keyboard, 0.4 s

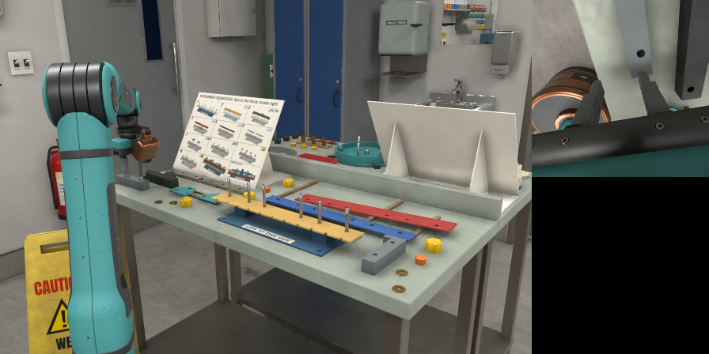R -423 417 1407, 1 100 0, 64 0 77, 46. Base. Camera 477, -1 30 96, 100 3 0

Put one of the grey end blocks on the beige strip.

> a21 f1 w45 q1
